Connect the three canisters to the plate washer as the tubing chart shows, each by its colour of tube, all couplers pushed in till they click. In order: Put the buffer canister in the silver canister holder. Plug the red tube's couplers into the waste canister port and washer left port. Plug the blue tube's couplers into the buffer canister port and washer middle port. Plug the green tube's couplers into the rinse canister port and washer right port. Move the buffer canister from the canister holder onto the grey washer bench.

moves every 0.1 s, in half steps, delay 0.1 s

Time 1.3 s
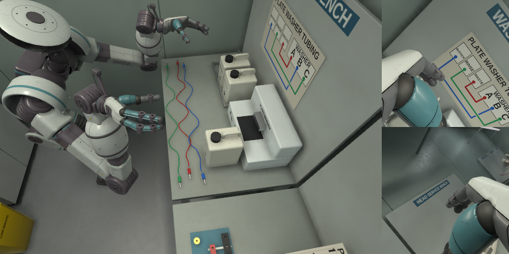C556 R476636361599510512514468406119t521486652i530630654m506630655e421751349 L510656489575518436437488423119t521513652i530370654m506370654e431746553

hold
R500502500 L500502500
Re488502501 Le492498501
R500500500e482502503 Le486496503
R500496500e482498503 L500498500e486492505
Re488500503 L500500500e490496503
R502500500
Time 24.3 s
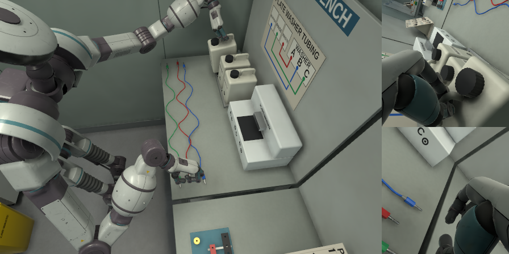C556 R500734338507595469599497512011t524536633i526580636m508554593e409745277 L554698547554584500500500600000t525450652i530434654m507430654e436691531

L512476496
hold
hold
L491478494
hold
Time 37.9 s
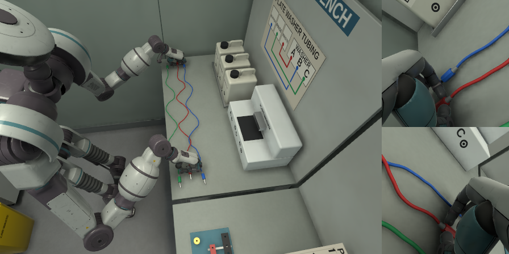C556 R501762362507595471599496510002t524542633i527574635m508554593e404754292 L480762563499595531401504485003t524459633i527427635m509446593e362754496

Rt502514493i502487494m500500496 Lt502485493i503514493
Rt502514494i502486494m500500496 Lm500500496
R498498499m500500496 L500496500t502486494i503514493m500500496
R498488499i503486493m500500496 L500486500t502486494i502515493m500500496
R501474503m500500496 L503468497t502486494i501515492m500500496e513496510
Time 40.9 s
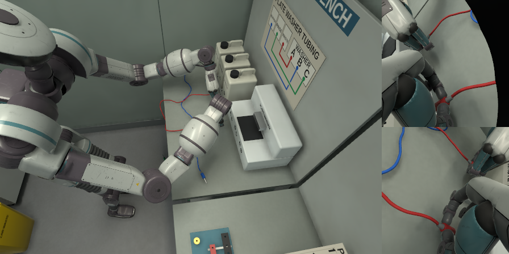C556 R544752432528595485491518598000t524545632i532572635m508556579e465719331 L538750480524596514484490598000t524456633i527428636m509444578e422734506

R502500501t504513495i498485491 Lt503488495i503513493
Rt504509497i497489493m500500499 L500500500t503493497i502509495m500500499
Rt504506498i499492496 Lt502494498i501508496
R500502500i501493496
hold
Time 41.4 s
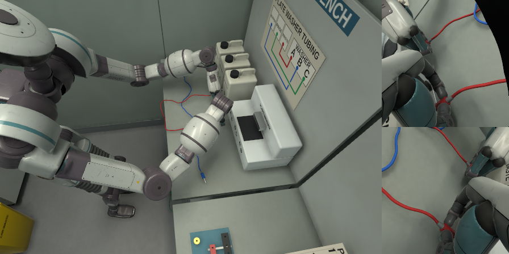C556 R545752433528595486491517598000t526543634i527572635m508556578e466719332 L540751479525596514484490598000t524457633i528428636m509444578e423734505

Rt501507497
L498500499
hold
hold
hold
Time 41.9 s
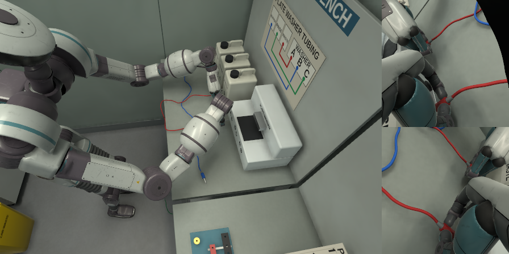C556 R545752433528595486491517598000t526543634i527572635m508556578e466719332 L540751479525596514484490598001t524457633i528428636m509444578e423734505

R504498501499496502500 L503498503500498500500
R507496503500492504500 L505498504500496500500
R511494504500490506500 L506496507500496500500
R512496503499490508500 L504498506500496500500
R511496504 L507498505
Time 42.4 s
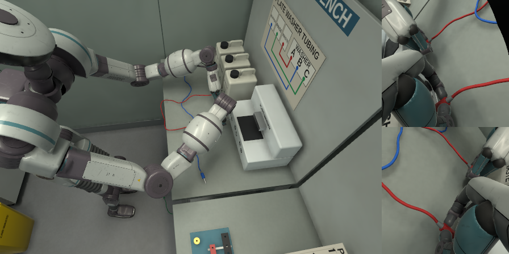C556 R546751433526596487486517597000t526543634i527572635m508556578e467717333 L540750480525596514482490598001t524457633i528428636m509444578e423734505

R512498503 L508500501500498500500
R512500503 L508500501
R514498501 L508500501
R513500501 L510500502
R513500501 L513500501
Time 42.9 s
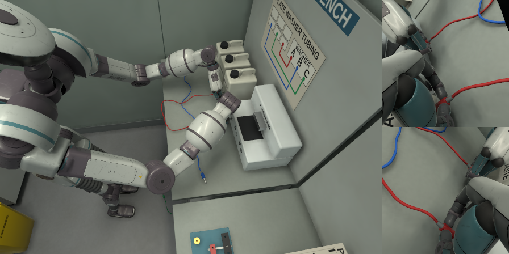C556 R549751434525596487484517597000t526543634i527572635m508556578e469714336 L542750480524596515480490598001t524457633i528428636m509444578e425733505

R512500503 L513500501
R512500503t500507497m500500501 L511500500
R513500501t500508496i502492495 L510500502
R513500501t499510496i502490495 L512500503
R513500501t499511495i502489494 Li501508495m500500501
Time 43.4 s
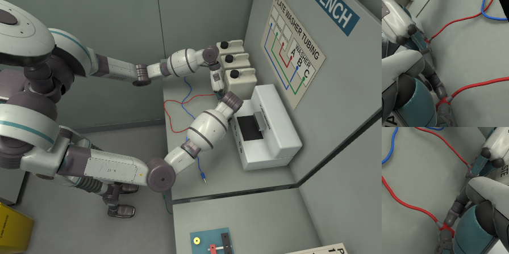C556 R552751434525596487484517597000t527543633i527572635m508556579e470712338 L545750481524596515480490598001t525457633i528428636m509444578e427733504

Rt499513494i502487493 L508502501t501491496i501510494
Rt500515493i503486492 Lt501489495i502512493
Rt500516492i503485491 Lt501487494i502513492
Lt501486493i503514491
Lt501484492i503516490
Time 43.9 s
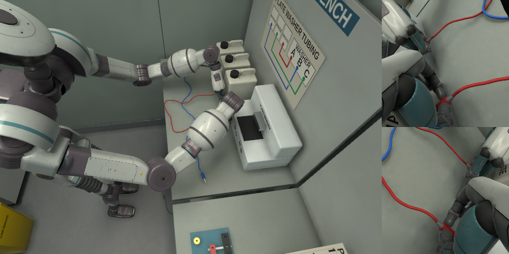C556 R553751434525596487484517597000t526543634i527572635m508556579e470712339 L546750481524596515481490598001t526457633i527429636m509444578e428732504

hold
Rt500510495i502490494 Lt500489496i498511494
R500502500t500502499i501497499 L497504497501500498500t500497499i492501499
R494502500500500496500t500499500i500501500 L493504495501502496500t500500499i493497501
R482502497501504487500 L486504499501504492500t501501499
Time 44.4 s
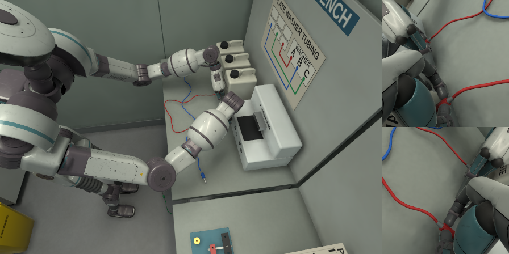C556 R553751434525596487484517597001t526543634i527572635m508556579e470712339 L546750480526596515480490597001t525458634i529429636m509444578e427732504

R472504495501506481500t500499500 L477506499502506488500i499498500
R465504495502506479500i500501500 L475506499504506484500t501501500i500498500
R472502495503506482500t501497500i500503500 L477502498503504486500t501503500i500497499
R484502498502504488500t500498500m500499502 L487502499t500502500i499496499m500501502
Rt499499500m500499507 Lt499500500i499497500m500501507
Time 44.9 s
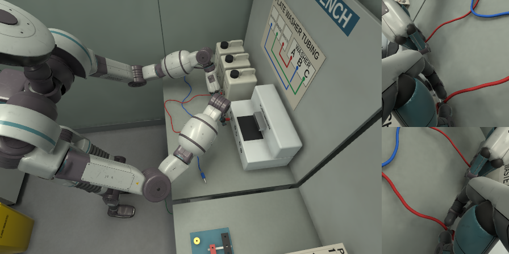C556 R547751433539591487491518598005t527540634i527575635m508556579e465719330 L541751480536592516483490598006t526461633i527425635m509444579e419736506

Rt498500500m500500507 Lm500500507
Rm500500508 Lm500500507
Rt499502500i500499500m500499508 Lt499499500i500501500m500501508
Rt499505500i500496500 L500498500t499495500i500504500
R503500499t499505500i500495500 L502498501i500505500
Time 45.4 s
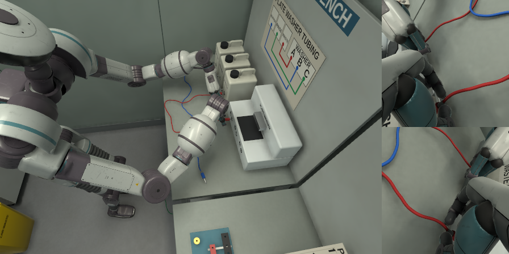C556 R547751433539591487491518598004t525540634i527576635m508554591e464720329 L541751480536592516483490598005t524460633i527424635m509446591e418736506

Rt500504500i500495500 L504500501t500496500i501505500
R504500500t500504500i500495500 Lt500497500i500505500
Ri501495500 L503502499t500497500i500505500
R504500501t500498500i501495500 L503500499t500501500i500501500
R506500500t500504497i501495497 L504500500t501494497i501507496m500500498
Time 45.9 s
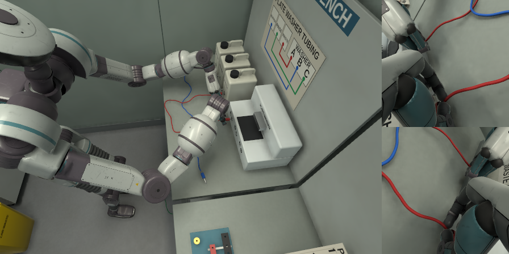C556 R547751433539591487491518598000t524545634i527569636m508554593e465720330 L542751480536592516483490598000t524455634i527430636m509446592e419736506

R508502501t501512494i502490494m500500497 L508500501t502487494i503513493m500501496
R511502500t502518491i503486491m500499496 L510502502t502483492i503516491
R514502501t502518491i503485491m500500496 L514500501m500500496
R518500503m500500496 L516502502m500500496
R521500502i503486492m500500496 L519502501m500500496
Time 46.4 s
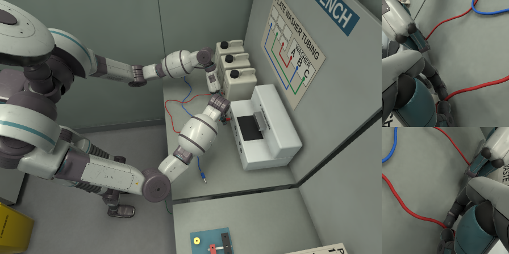C556 R548751434539591487491518598000t525546633i528567635m509554588e465720330 L543751481536592516483490598000t525453633i529432635m509446587e420736506

R525502501m500500496 L521504502m500500496
R527504502m500500496 L525502501m500500496
R526502504m500500496 L527504502
R525502503 L525504503m500499497
Rm500501497 L519504501
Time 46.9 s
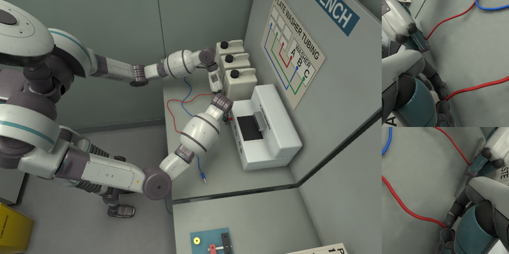C556 R551751434539591487491518598000t525546633i528567634m509554582e466718332 L546751481536592516483490598000t526453633i530432635m509446581e422735505

hold
Lm500499499
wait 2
R502498501t502516492i503487492m500501500 L496500499t500485492
R484496498t500508496i501495496m500500503 L479492498t499493496i500507495m500501504
R471486497t499497499i499507499m500500507 L467478496t499504499i498495499m500500507e477506508
